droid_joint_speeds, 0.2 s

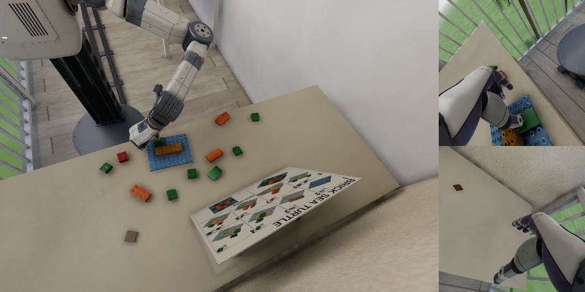R joints 97 35 -82 118 -116 92 -100, 512 -80 245, 0 0 -100, 100 0 0, 96, tips 15 -12 123, 21 106 124, 4 106 125, -13 107 122, -28 104 102. L joints 35 64 -43 106 99 -72 -62, 442 268 37, 1 3 -100, -1 100 3, 36, tips 15 -11 124, 15 -81 126, 7 -44 74, -10 -40 66, -21 -39 59. Torso joints 606. Base. Camera 853 348 738, -42 23 -88, 28 95 11

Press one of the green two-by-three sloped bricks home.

[0.02, 0.06, 0.02, 0.10, 0.01, 0.02, 0.04, 0.00, 0.000, 0.000, 0.000, 0.000, 0.000, 0.000, 0.000, 0.000, 0.000, 0.000, 0.000, 0.000, 0.000, 0.000, 0.000, 0.12, 0.27, 0.19, 0.37, 0.04, 0.07, 0.70, 0.65, 0.000, -0.002, 0.005, 0.000, 0.000, 0.000, 0.000, 0.000, 0.000, 0.000, 0.000, 0.000, 0.000, 0.000, 0.000, 0.001, 0.000, 0.000, 0.00]
